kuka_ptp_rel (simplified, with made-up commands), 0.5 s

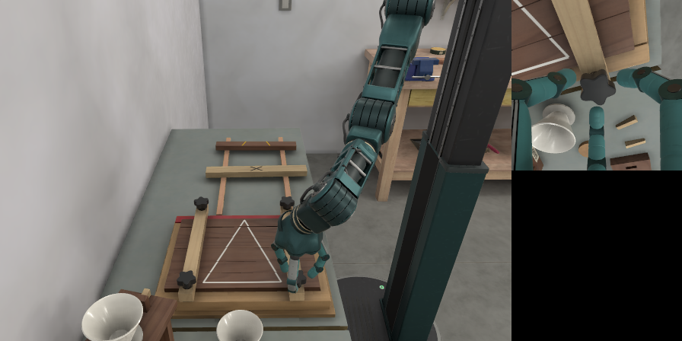R joints -67 48 38 -38 -99 -73, 341 446 111, -1 0 -100, -74 67 0, 50, tips 0 -34 153, 29 17 152, -28 16 152. Torso joints 811. Base. Camera 380 1050 739, 7 -85 -52, -100 -8 -1

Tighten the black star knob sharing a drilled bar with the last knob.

PTP_REL {A1 -0.04, A2 -0.76, A3 4.51, A4 -0.46, A5 -2.98, A6 -2.34}
GRIP(50.4)
